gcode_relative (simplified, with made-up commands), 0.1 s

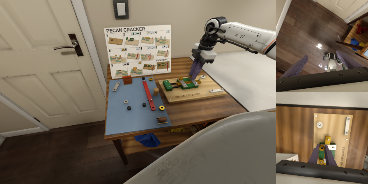R 416 -572 62, 0 0 -100, -91 42 0, 24. L 346 350 190, 1 0 -100, 33 -94 0, 128. Base. Head -29 46. Camera 140 -40 439, 61 -34 -72, -49 -87 0

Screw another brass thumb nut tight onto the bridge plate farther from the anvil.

T1 G91 G1 X0.0 Y-0.1 Z0.0 A0.3 B-0.1 C-11.8 S9.9
